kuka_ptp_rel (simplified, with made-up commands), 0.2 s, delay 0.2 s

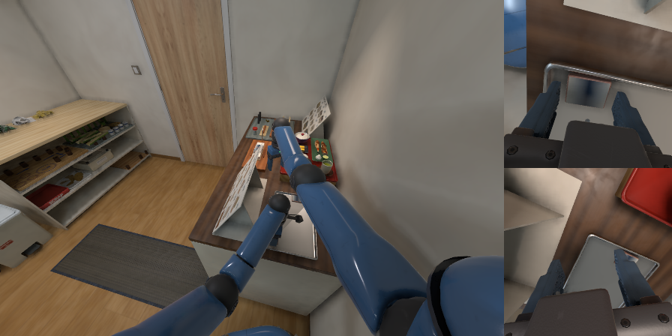R joints 2 72 27 0 -99 -15, 754 -241 1008, 0 0 -100, 22 -97 0, 64. L joints -45 34 74 0 -108 115, 466 -168 854, 0 0 -100, 94 -35 0, 67. Torso joints 634. Base. Head -9 41. Camera 114 -13 1569, 75 -12 -65, -15 -99 0

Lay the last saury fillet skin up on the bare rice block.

R: PTP_REL {A1 0.00, A2 0.09, A3 -0.22, A4 0.00, A5 0.12, A6 0.00}
L: PTP_REL {A1 -0.03, A2 -0.11, A3 -0.26, A4 -0.14, A5 0.51, A6 0.01}
